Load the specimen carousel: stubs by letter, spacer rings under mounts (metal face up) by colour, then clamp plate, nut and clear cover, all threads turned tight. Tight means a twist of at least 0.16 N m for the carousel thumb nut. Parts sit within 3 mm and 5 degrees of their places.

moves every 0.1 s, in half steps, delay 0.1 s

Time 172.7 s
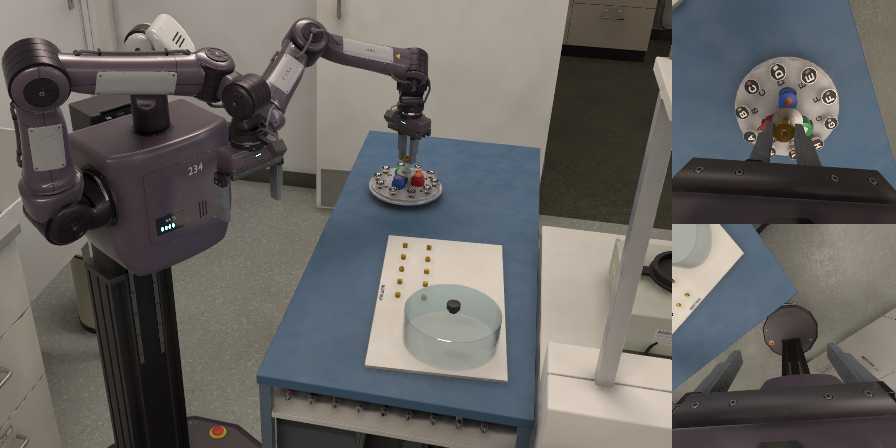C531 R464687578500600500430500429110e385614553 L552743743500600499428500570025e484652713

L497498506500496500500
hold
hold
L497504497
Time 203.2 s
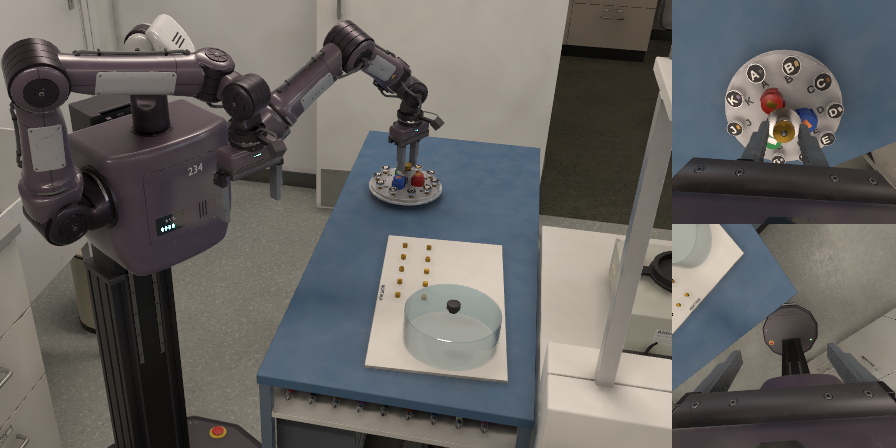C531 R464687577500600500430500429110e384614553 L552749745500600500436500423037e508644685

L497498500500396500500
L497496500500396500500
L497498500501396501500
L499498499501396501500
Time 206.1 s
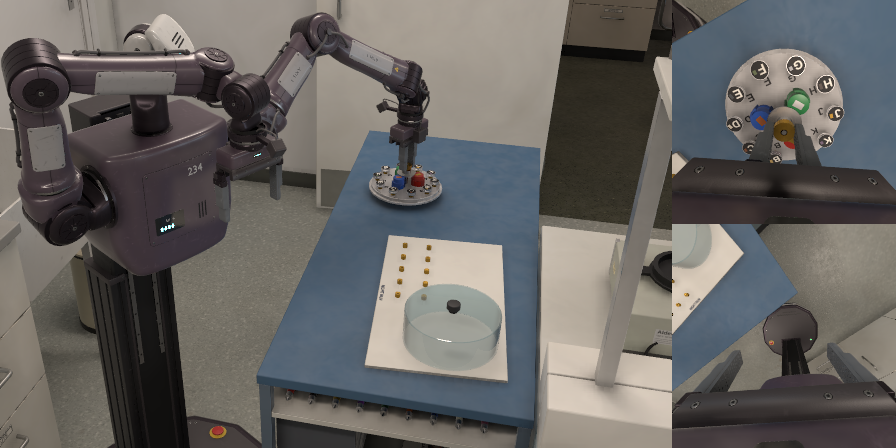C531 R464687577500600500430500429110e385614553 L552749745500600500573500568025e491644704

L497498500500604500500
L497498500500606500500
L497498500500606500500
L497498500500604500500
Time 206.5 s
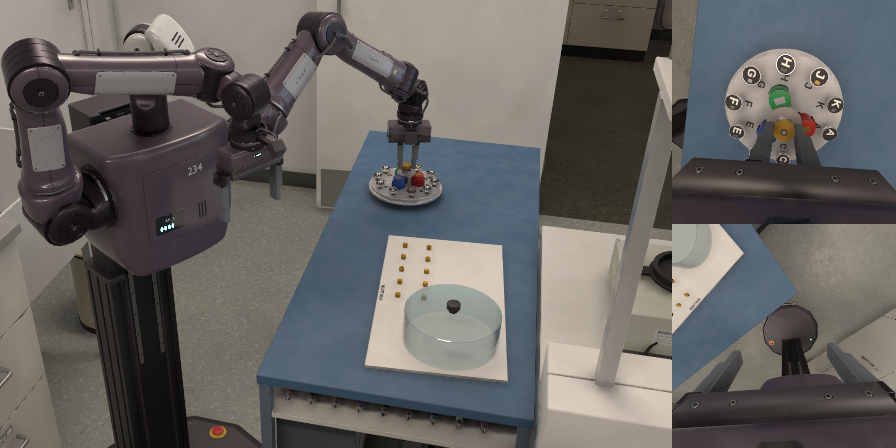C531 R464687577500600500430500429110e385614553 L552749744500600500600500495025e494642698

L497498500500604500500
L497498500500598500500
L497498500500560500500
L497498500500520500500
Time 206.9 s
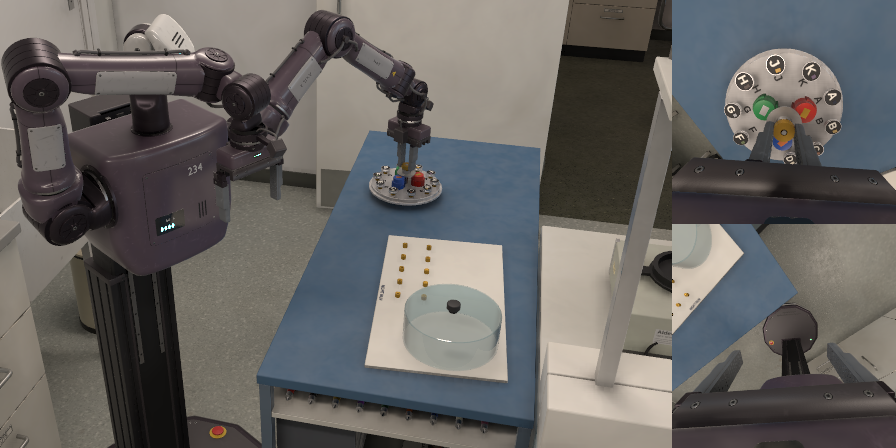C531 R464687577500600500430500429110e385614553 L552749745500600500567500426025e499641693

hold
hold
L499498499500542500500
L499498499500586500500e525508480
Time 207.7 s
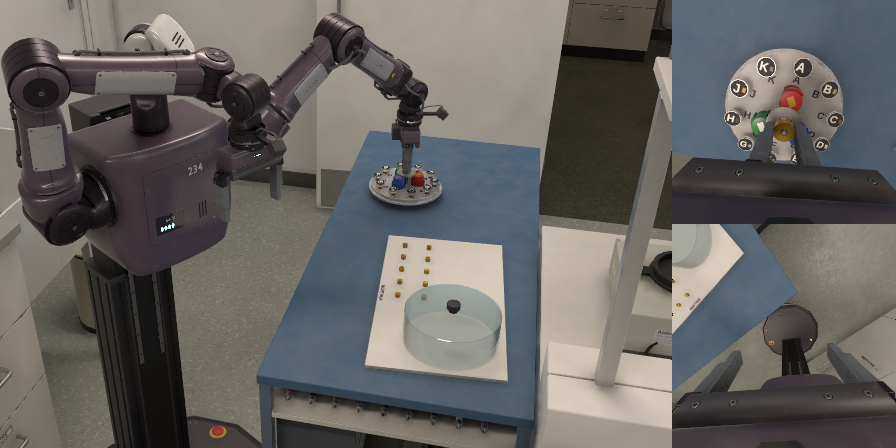C531 R464687577500600500430500429110e385614553 L552749745500600500485500401027e505643687

L496498499500560500500
L496498499500522500500
hold
hold
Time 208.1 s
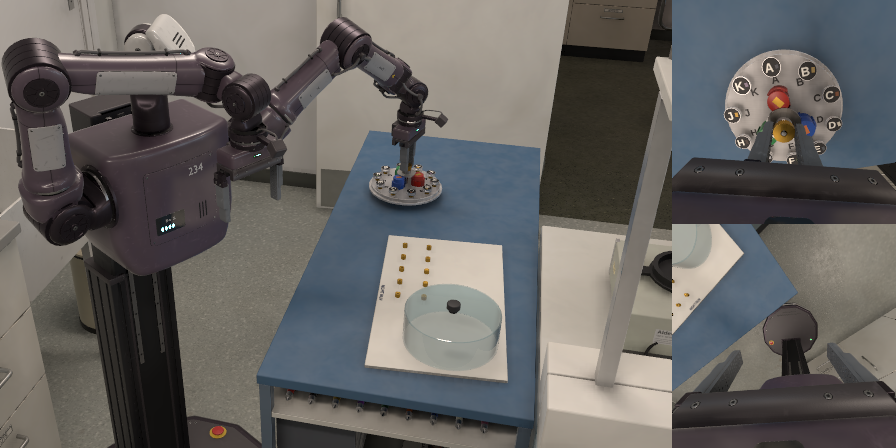C531 R464687577500600500430500429110e384614553 L552749745500600500451500413027e507643686

L496498499500542500500
L496498499500584500500
L496498499500600500500
L496498499500602500500
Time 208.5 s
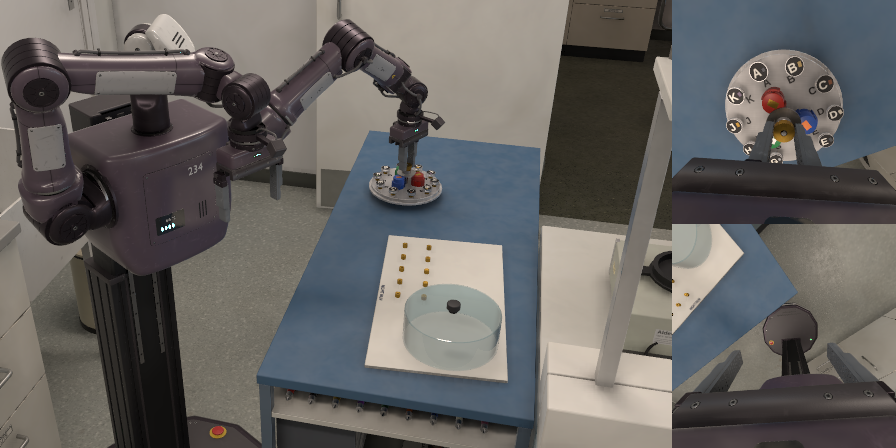C531 R464687577500600500430500429110e384614553 L552749745500600500420500440027e510646684

L496498501500602500500
L496498501500596500500
L496498501500560500500
hold
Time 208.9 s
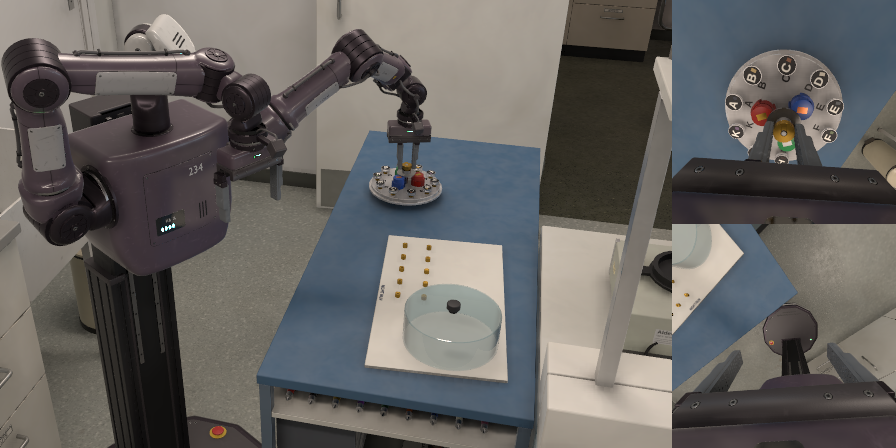C531 R464687577500600500430500429110e384614553 L552749745500600501400500501026e514649682

hold
hold
L496498499500536500500
L497498500500570500500
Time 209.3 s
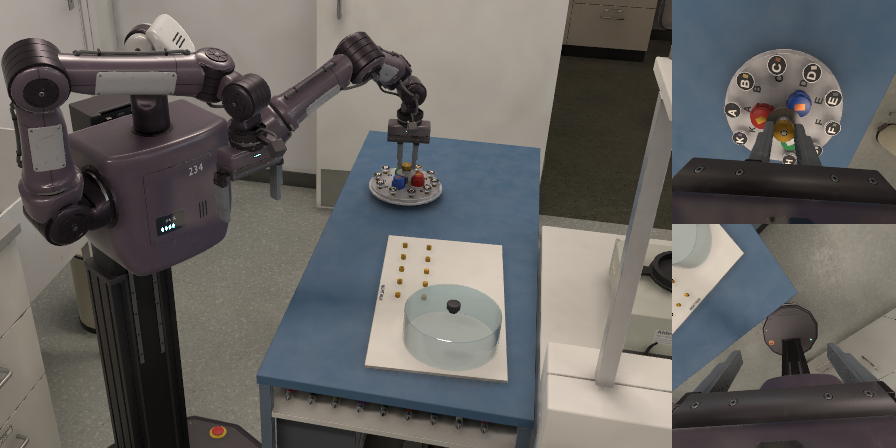C531 R464687577500600500430500429110e384614553 L552749745500600500401500513026e515651681

L497498500500580500500
L497498500500576500500
L496498501500548500500
hold
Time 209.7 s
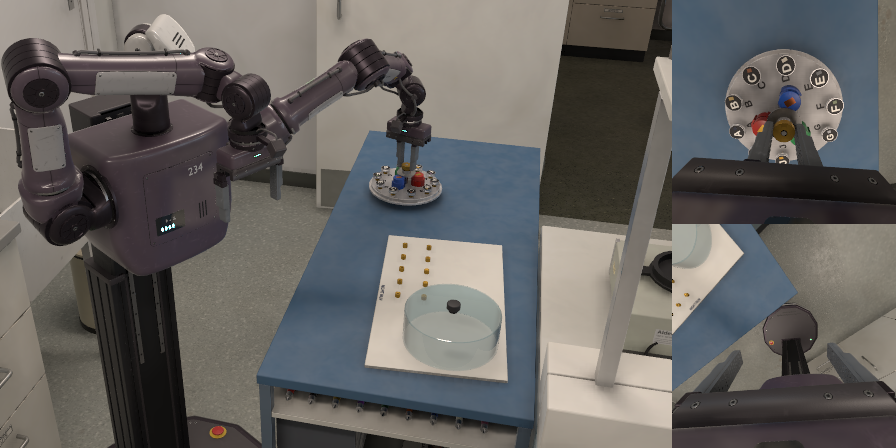C531 R464687577500600500430500429110e384614553 L552749745500600500423500564026e518654680

hold
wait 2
L497498500500500500512
hold
L497498500500498500500
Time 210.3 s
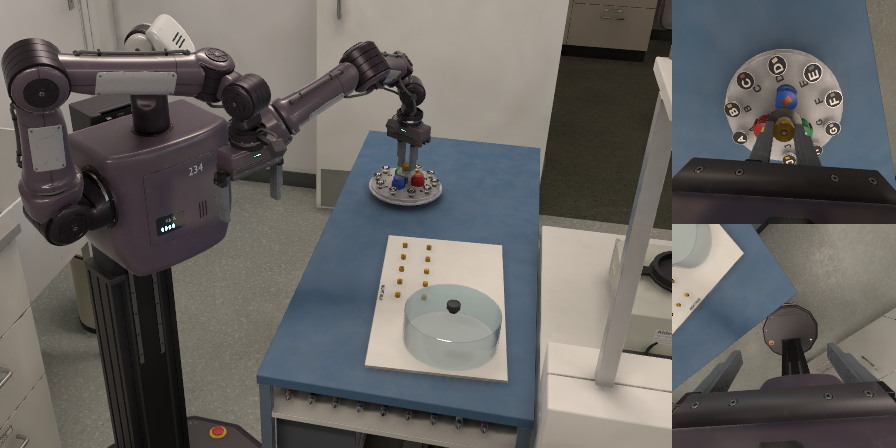C531 R464687577500600500430500429110e384614553 L552749745500600500425500566025e517654680

hold
hold
hold
L496486499
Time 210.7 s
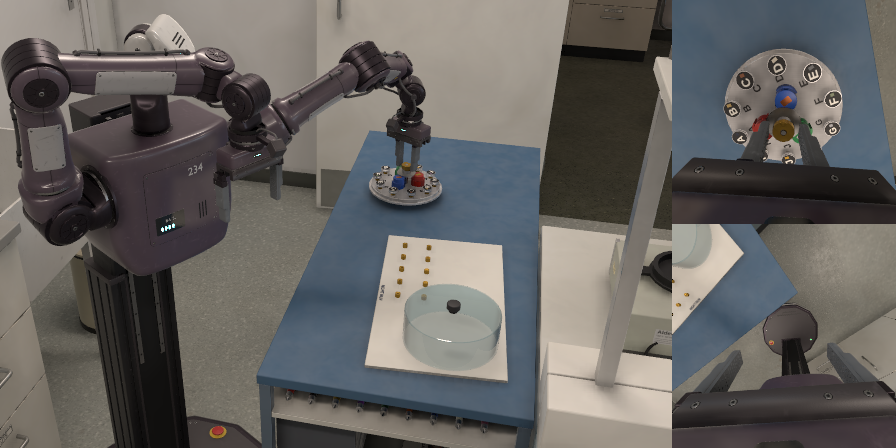C531 R464687577500600500430500429110e384614553 L552749745500600500425500566037e517654680

L496464499e497494500
L497452500
L497452500
L497464500
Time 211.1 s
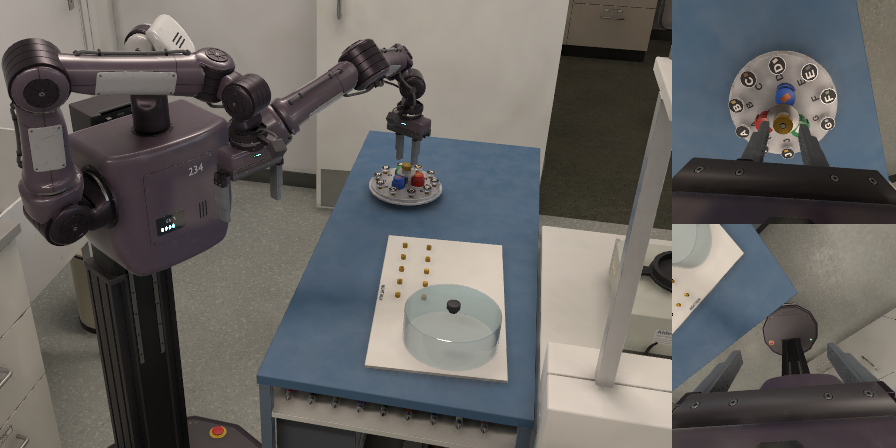C531 R464687577500600500430500429110e384615553 L552742745500600500424500566037e516651679

L496484499
L497496500
hold
hold
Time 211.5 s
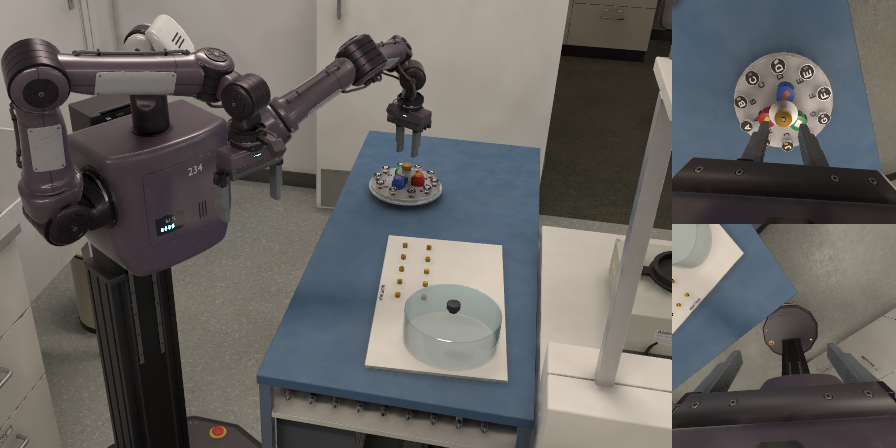C531 R464687577500600500430500429110e384615553 L552738745500600500424500565037e516650679

B499499497
B495499489
B489498477
B483497464
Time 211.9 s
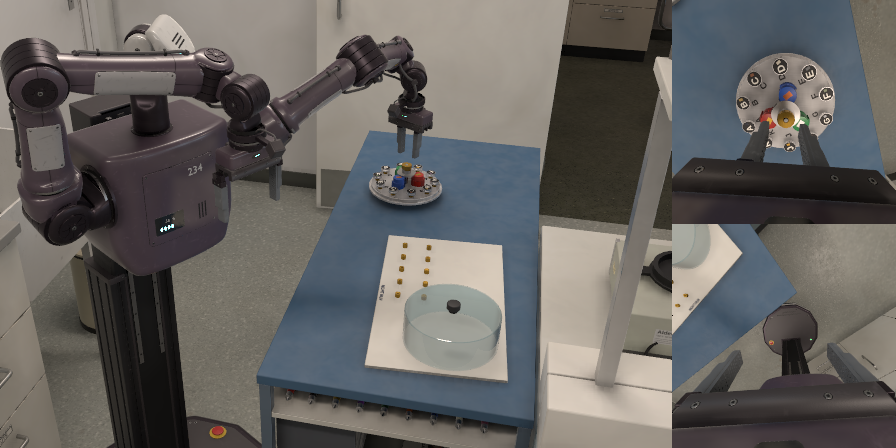C531 R463687577499600500429500430110e383615554 L553739743500600500425500567037e516650678

B477495454
B473495445
B469495437
B467494431
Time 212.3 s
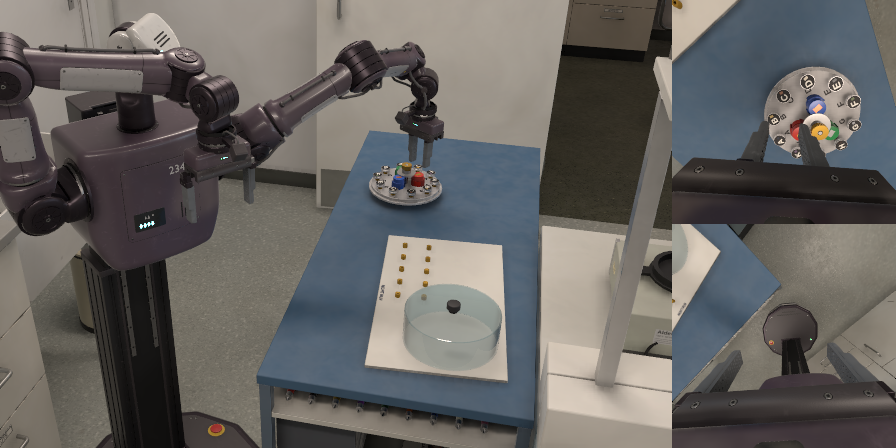C531 R445687575500600500418500442110e359615567 L560738725500600500437500578037e513650664

B465494427
B464494425
B463494424
B464494426
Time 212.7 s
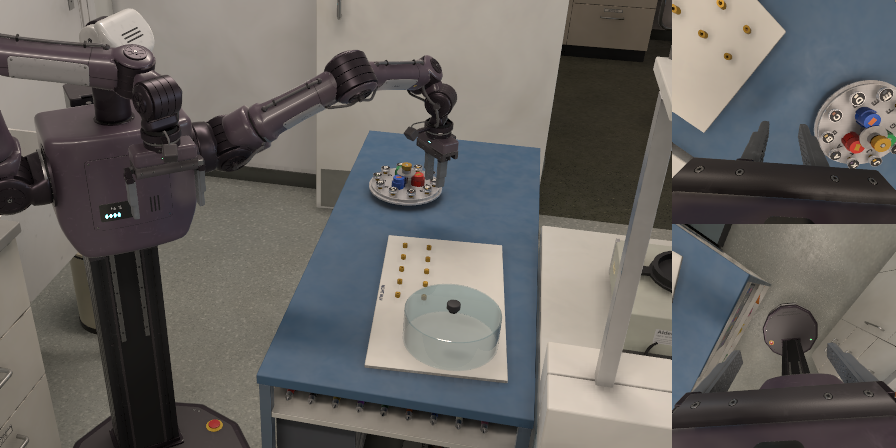C531 R420687576500600500407500462110e335615588 L567738696500600500456500590037e507650648

B467495431
B470495437
B473495444
B477496452
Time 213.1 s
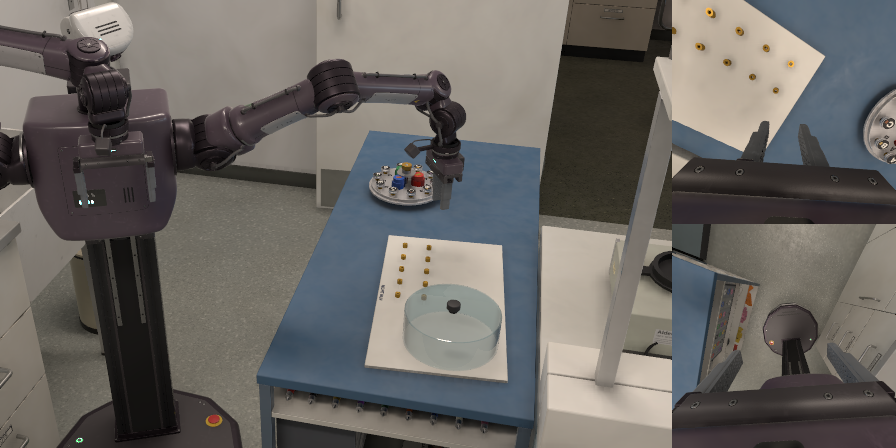C531 R401687582500600500402500480110e321615606 L566738673500600500474500596037e500651638

B482497463
B488498475
B494499487
hold
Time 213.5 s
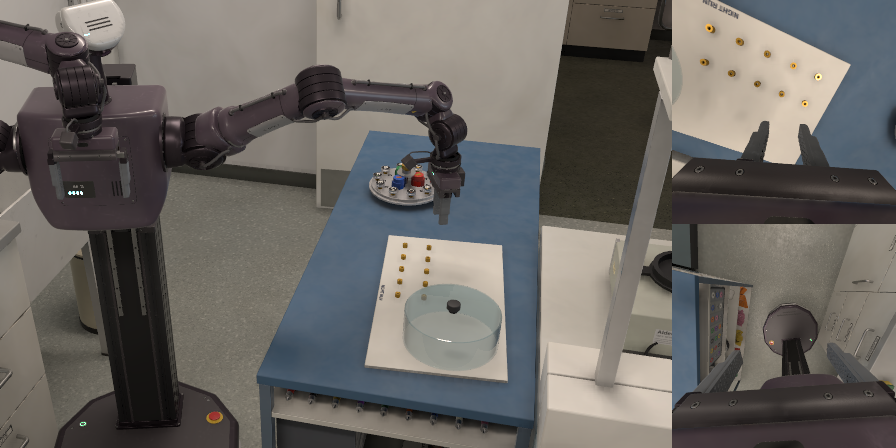C531 R389687588500600500400500492110e313615621 L564738658500600500485500599037e494651632

hold
hold
hold
hold
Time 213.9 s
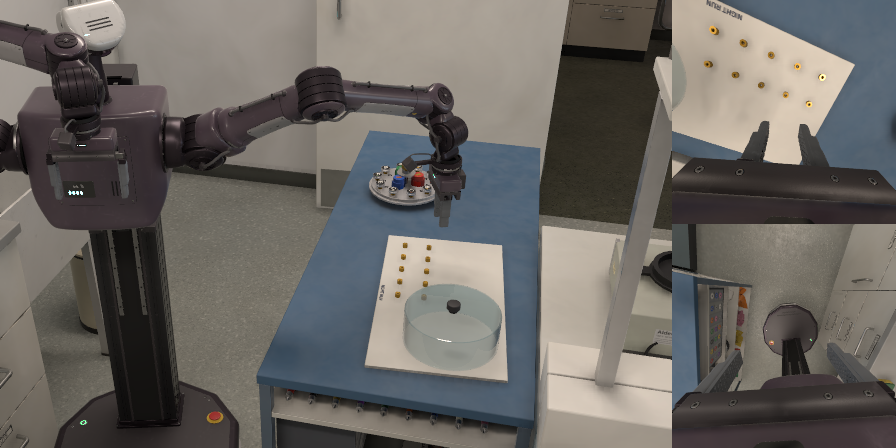C531 R389687587500600500400500493110e313615622 L565739657500600500486500599037e494651631

hold
hold
hold
L497498480500490500500
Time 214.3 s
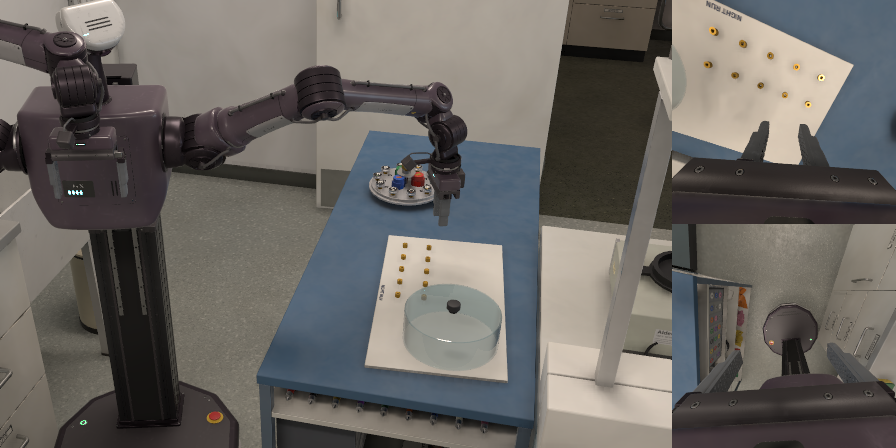C531 R388687588500600500400500493110e312615622 L564738657500600500486500599037e494650631

L496498458500478500500
L496498435500470500500
L496498418500464500500
L497498405500462500500
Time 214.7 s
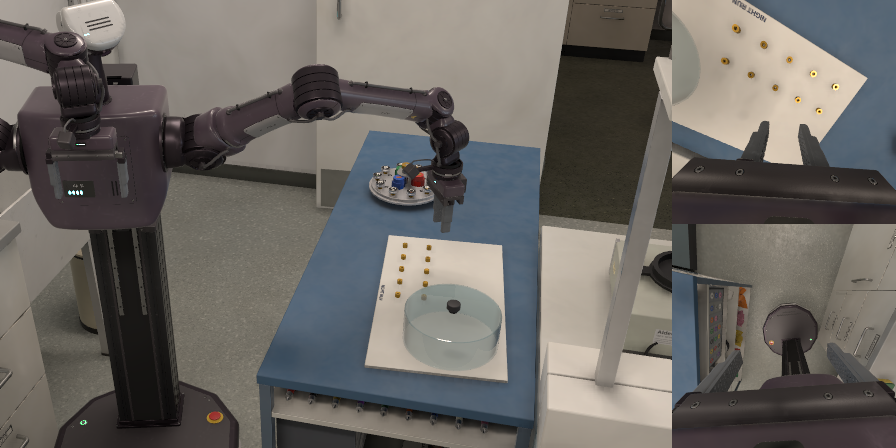C531 R389687588500600500400500493110e312615622 L564739648500600500472500596037e492649628

L495500401500464500500
L495500401500464500500
L497498400500464500500
L497498400499464499500
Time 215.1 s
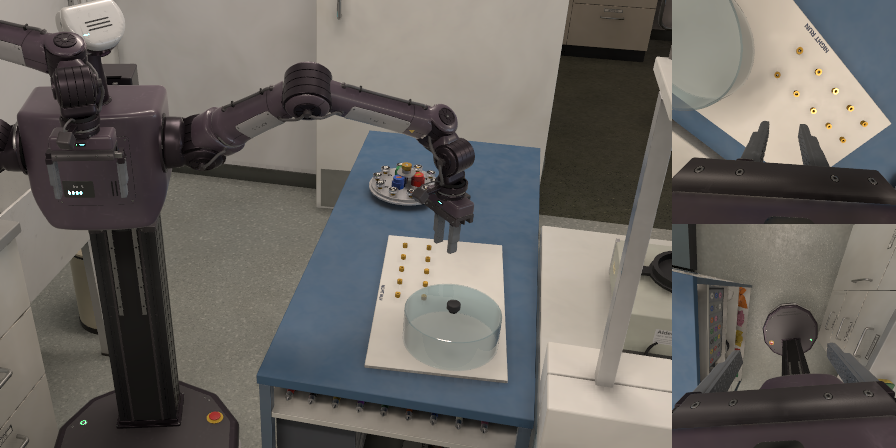C531 R389687588500600500400500493110e312615622 L564739623500600501443499582037e487646622

L497498402499464499500
L495498401499464499500
L497498402500464500500
L497498408500464500500
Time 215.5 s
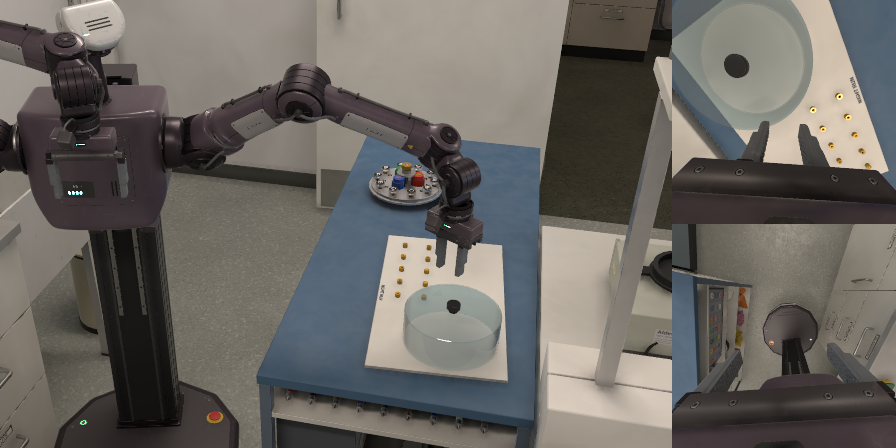C531 R389687588500600500400500493110e312615622 L564739604500600500425500566037e487646619

L497500417499464499500
L497498436499468499500
L496498458499474499500
L497496480499484499500
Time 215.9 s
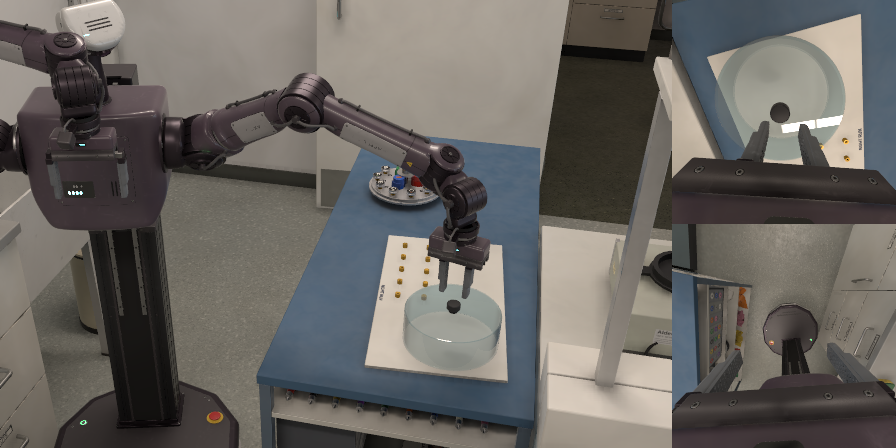C531 R389687588500600500400500493110e312615622 L564739584500600501409500541037e488651617

hold
L497498503
hold
hold
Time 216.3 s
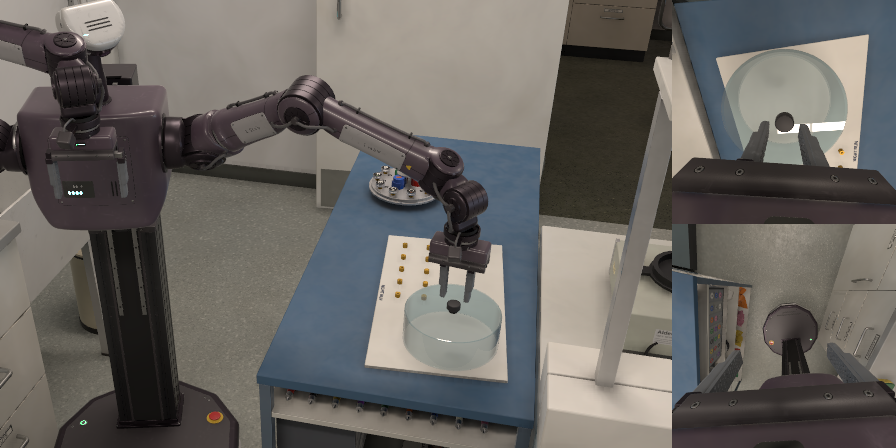C531 R388687588500600500400500493110e312614622 L564739582500600500407500537037e488651616

hold
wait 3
L497506503
L497514503
L497522503
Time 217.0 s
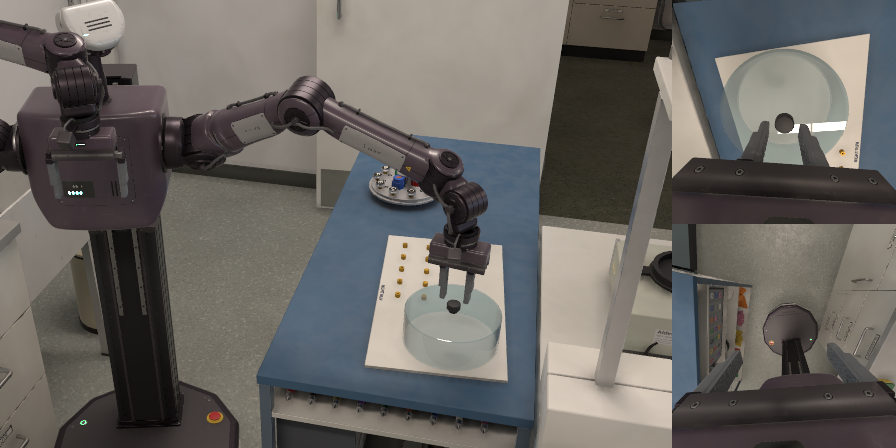C531 R388687588500600500400500493110e312615622 L564741582500600500407500537037e488652616

L496524501
L496522501
L497516503
L497506503
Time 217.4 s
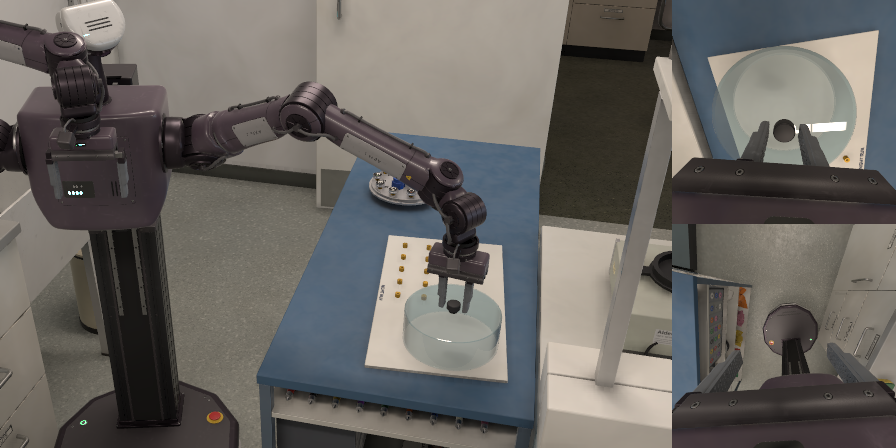C531 R389687588500600500400500493110e312615622 L564746582500600500407500537037e489653615

L497500503
L497498503500500500463
hold
hold
hold
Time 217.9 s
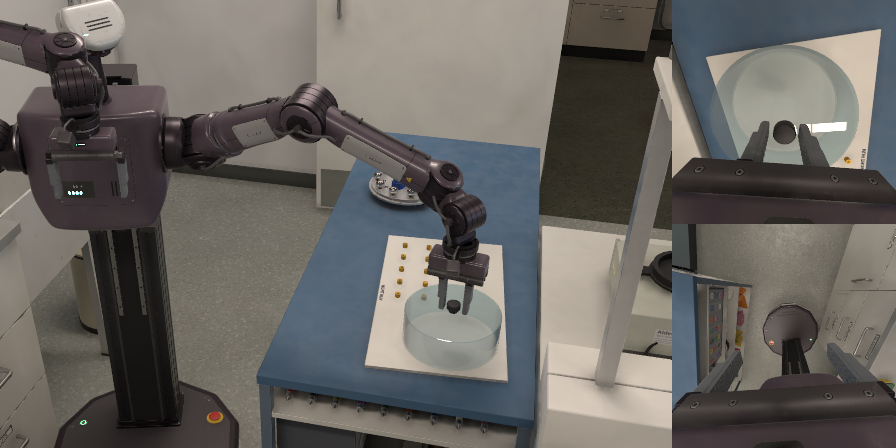C531 R388687588500600500400500493110e312615622 L564747582500600500407500537034e489654615

hold
hold
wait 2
L496476504
L496456510
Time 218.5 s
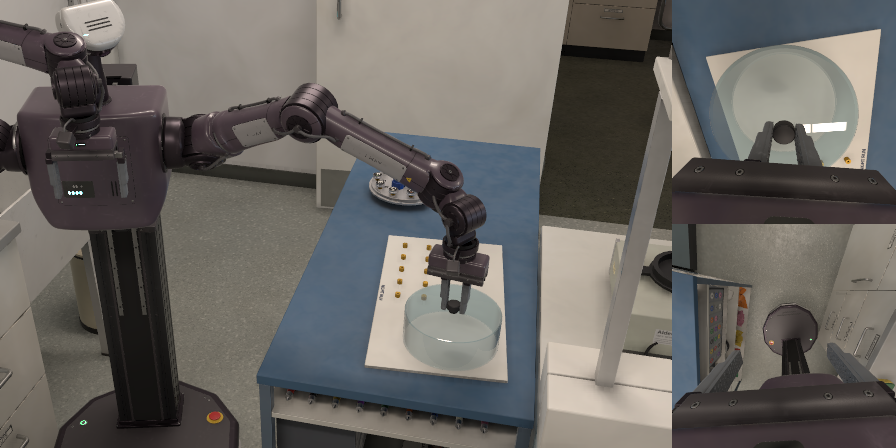C531 R389687588500600500400500493110e312615622 L564745583500600500407500537027e489653615

L495444531
L493442557
L490448582
L491458596
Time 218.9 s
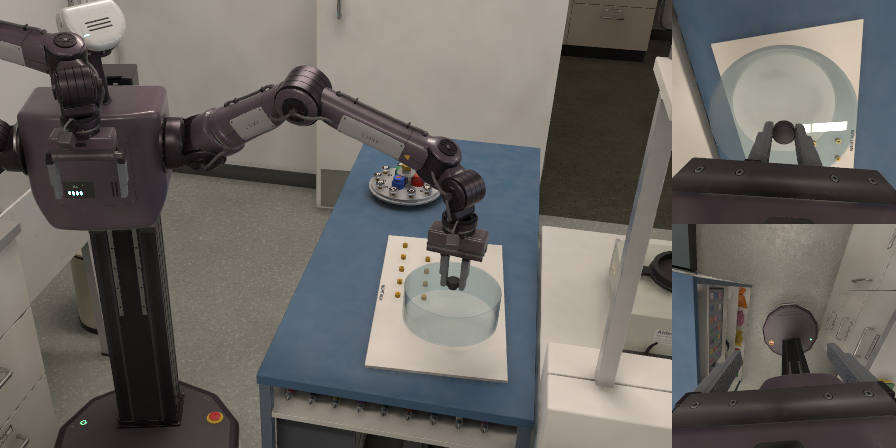C531 R389687588500600500400500493110e312615622 L563735591500600500407500537027e486646619

L489468603
L491474605
L491478605
L489482606
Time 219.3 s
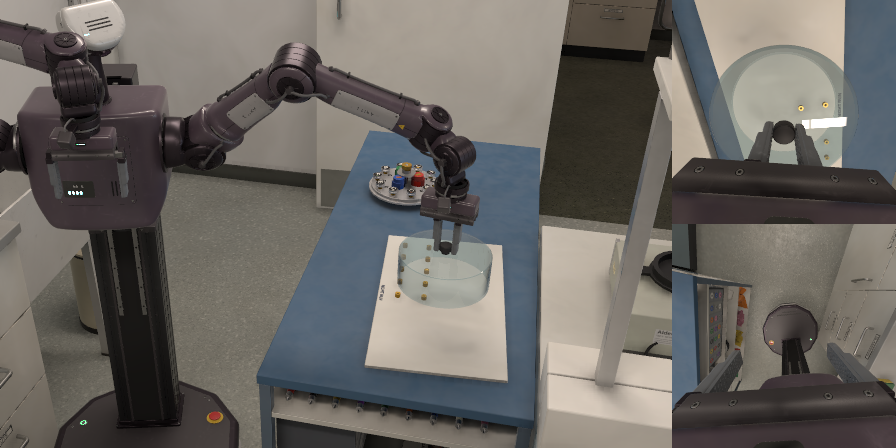C531 R389687588500600500400500493110e312615622 L561729614500600500407500537027e482638625

L489482606
L491484608e506496523
L491486608
L491488605500500500500
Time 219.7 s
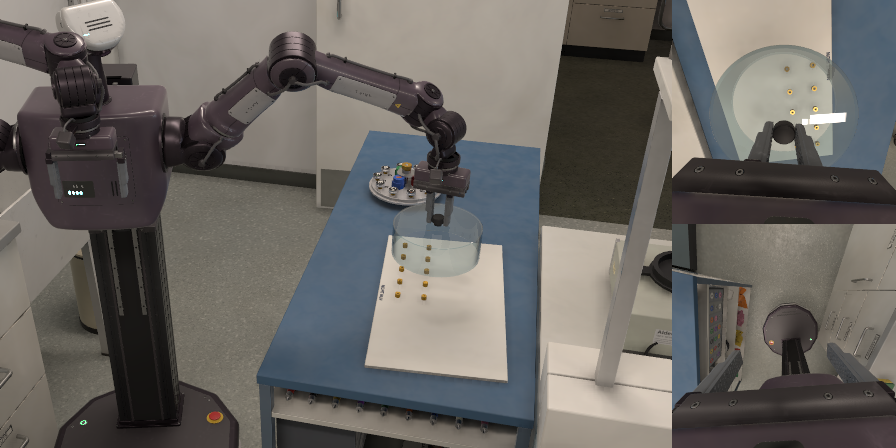C531 R389687588500600500400500493110e312615622 L559726640500600500407500537027e481634632

L489490606
L489490609
L491490608
L491492608
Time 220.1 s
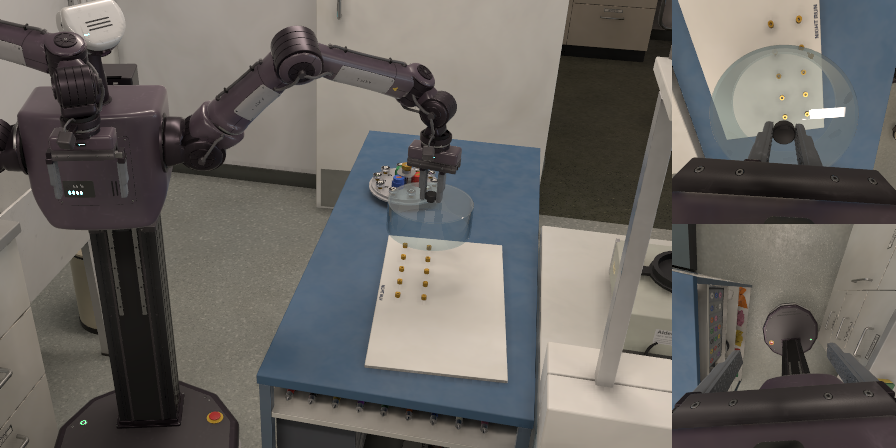C531 R389687588500600500400500493110e312615622 L558725664500600500407500537027e483634640

L489492606
L489492606
L491494608
L491494608
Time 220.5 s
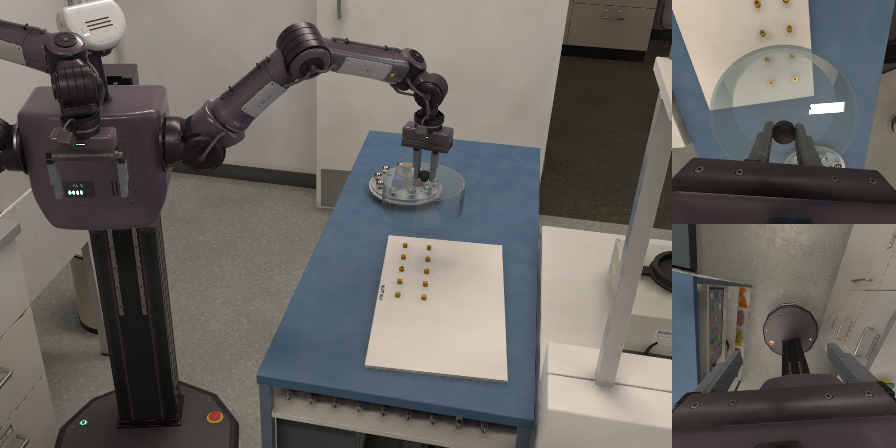C531 R389687588500600500400500493110e312615622 L556724684500600500407500537027e485635648

L489494606
L489496606
L489496606
L489496606
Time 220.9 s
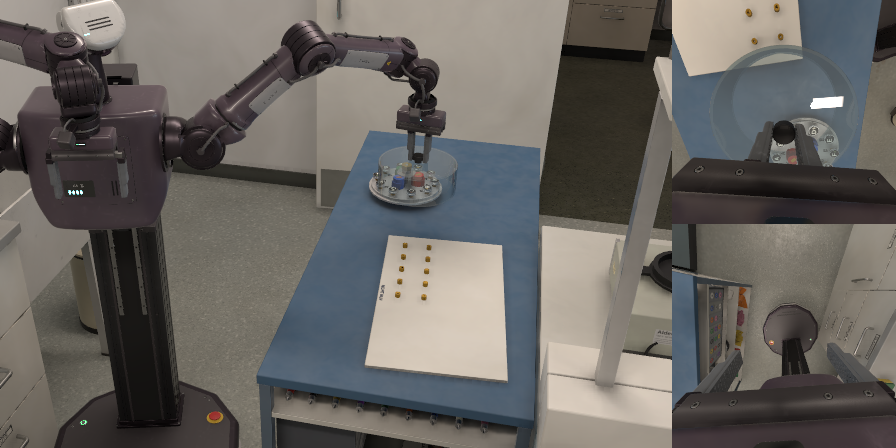C531 R389687588500600500400500493110e312615622 L554724708500600500407500537027e487638662

L491496608e492528581
L491496605e486530581
L491496599e483532572
L493498591e486532561
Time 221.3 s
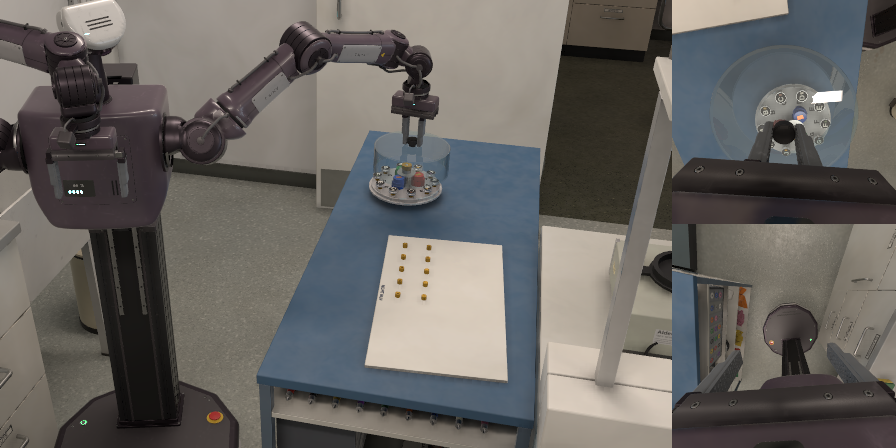C531 R389687588500600500400500493110e312614622 L553724731500600500407500537027e485644680

L493496571e491528544
R497500500 L494494547e495520526
L498494523e500514511
Le503506503
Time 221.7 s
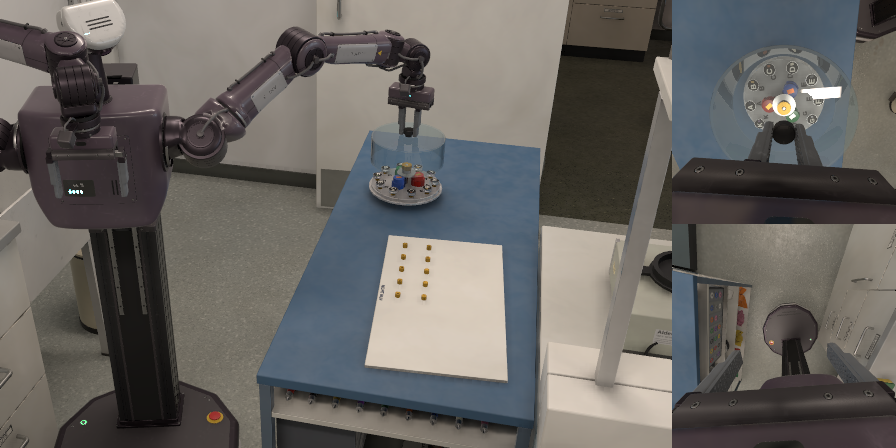C531 R389687588500600500400500493110e312615622 L552724745500600499407500537027e482650691

hold
L496496499500500500500
hold
L497504500
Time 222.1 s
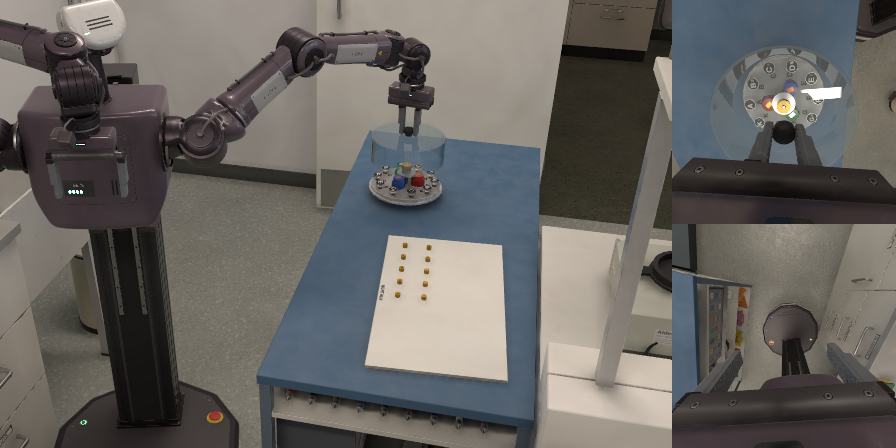C531 R389687588500600500400500493110e312614622 L552724745500600500407500537027e482650691

L499512501
L499522499
L499528499
L497534500
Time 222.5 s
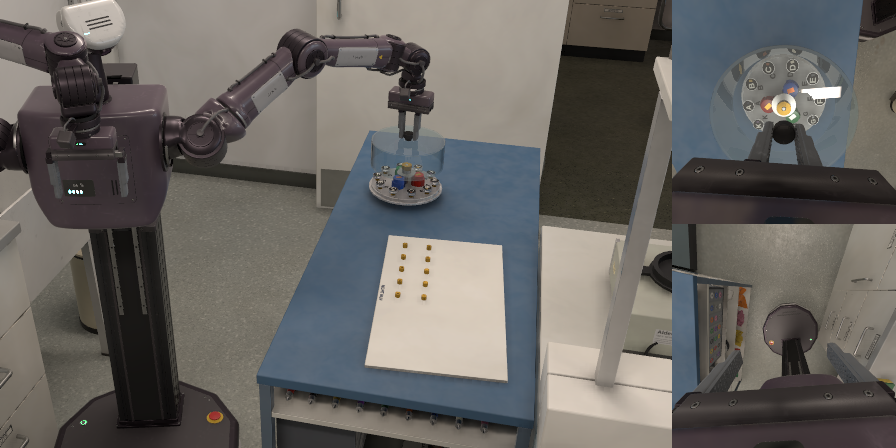C531 R389687588500600500400500493110e312614622 L552729745500600500407500537027e483652691

L496538499
L496538499
L497536500
L497530500
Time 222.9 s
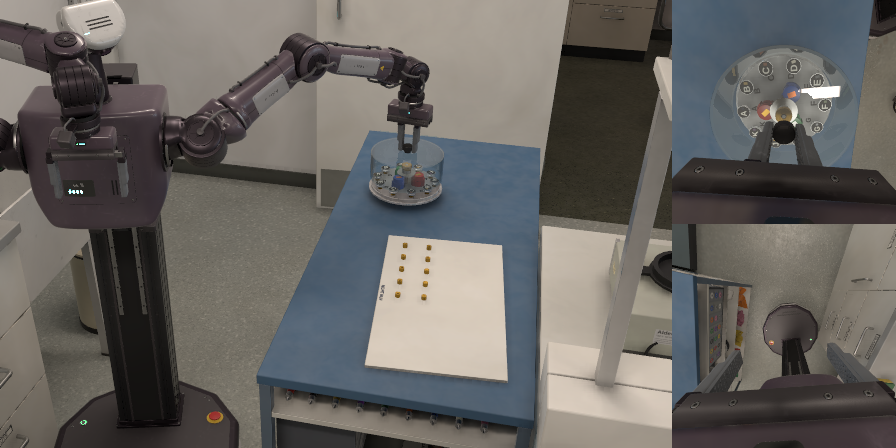C531 R389687588500600500400500493110e312614622 L552738745500600500407500537027e484654692

L496524499
L497516500
L499510499
hold
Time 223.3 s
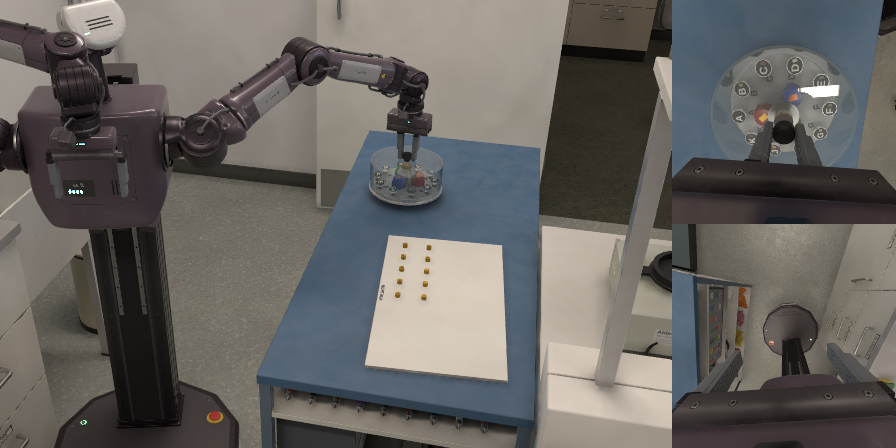C531 R389687588500600500400500493110e312614622 L552743745500600500407500537027e485656692

L497498500
hold
hold
L497498500500500500510
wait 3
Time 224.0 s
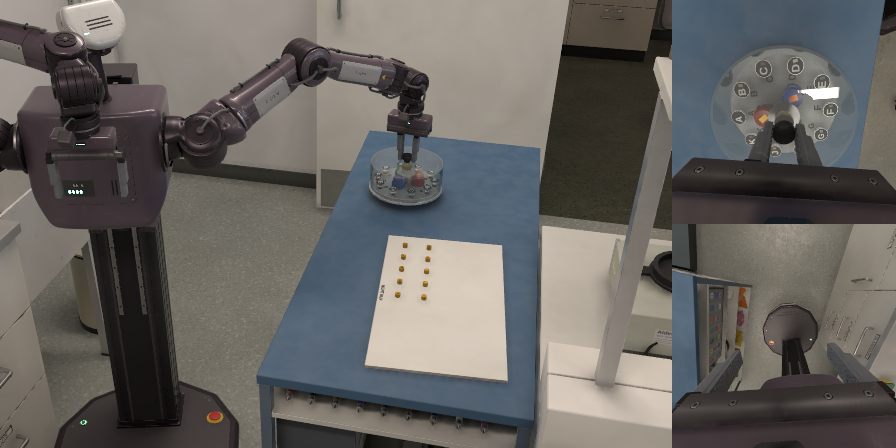C531 R388687588500600500400500493110e312614622 L552743745500600500407500537027e485657692

hold
hold
L497488500500500500523
L497466500
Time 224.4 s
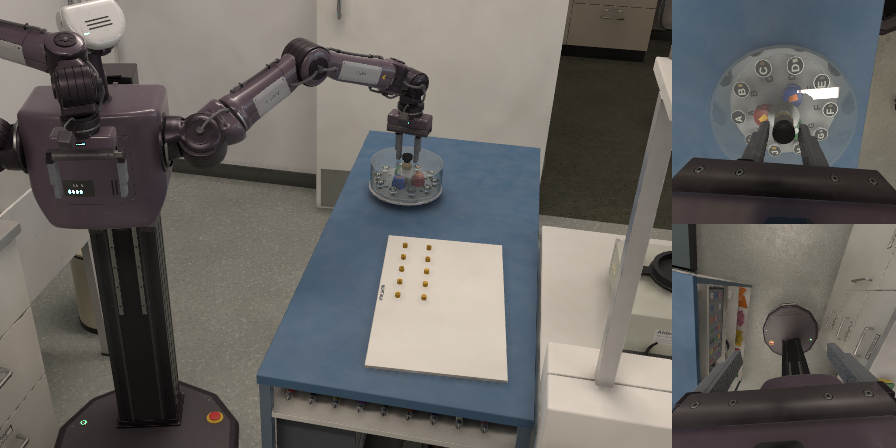C531 R389687588500600500400500493110e312614622 L552742745500600500407500537050e485656692

L487450493
L471448484
L451454473
L434462459
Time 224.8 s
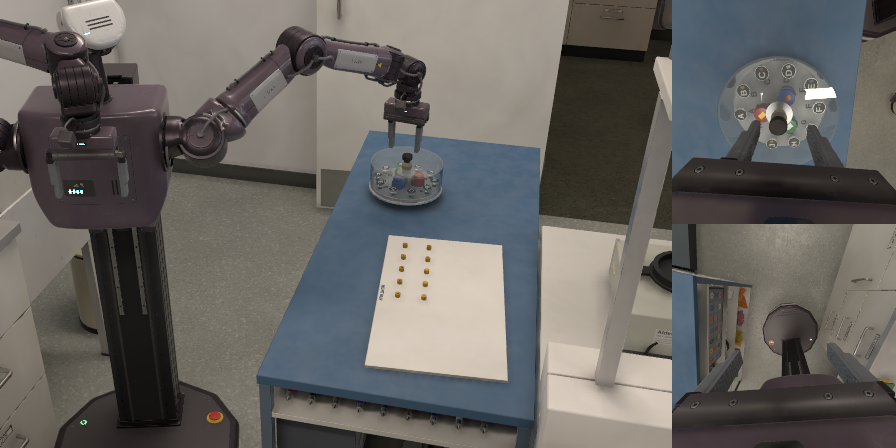C531 R389687588500600500400500493110e312614622 L548733743500600500407500537060e482649690

L434472456e457432467
L447484466
L467494479
L486498495
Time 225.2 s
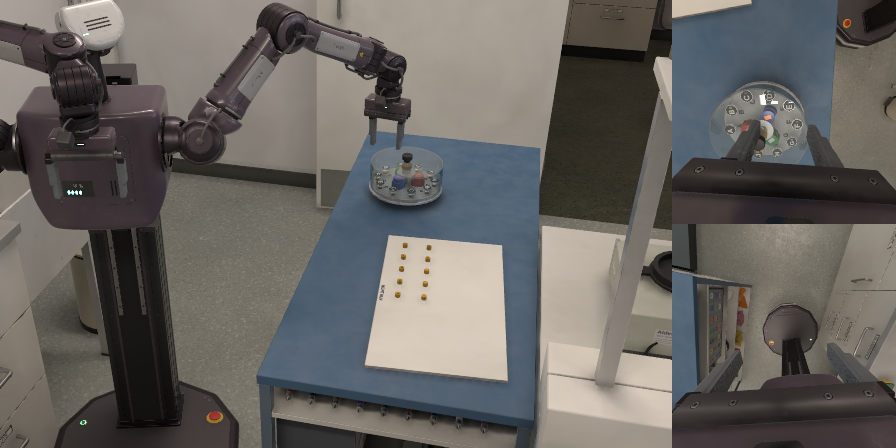C531 R388687588500600500400500493110e313615622 L535728734500600500407500537060e473633682

hold
hold
hold
hold
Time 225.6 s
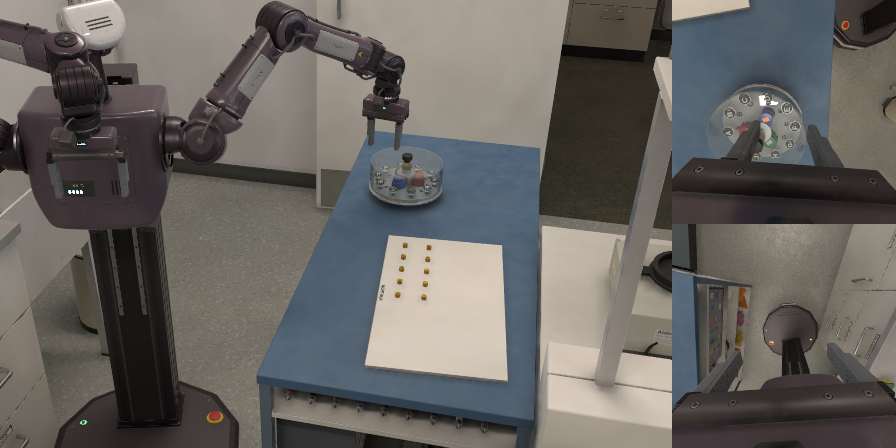C531 R389687588500600500400500493110e313615622 L535728734500600500407500537060e473633682

L497498500
hold
hold
hold
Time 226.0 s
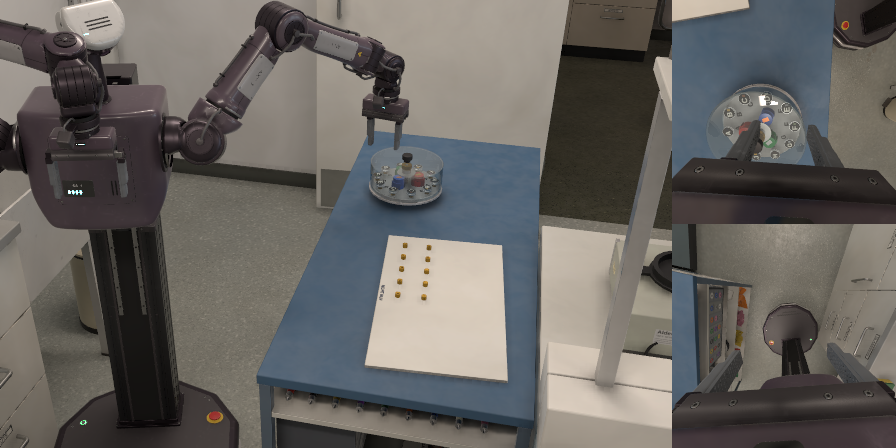C531 R388687588500600500400500493110e313615622 L535728734500600500407500537060e473633682

hold
hold
hold
hold
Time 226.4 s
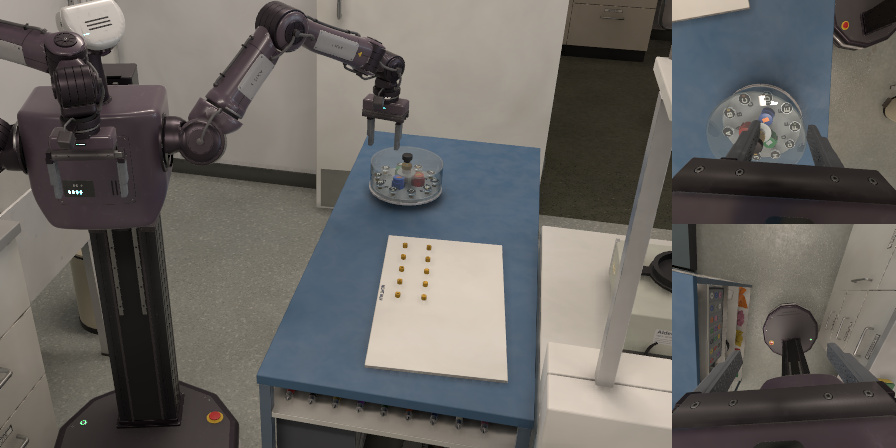C531 R388687588500600500400500493110e313615622 L535728734500600500407500537060e473633682

done
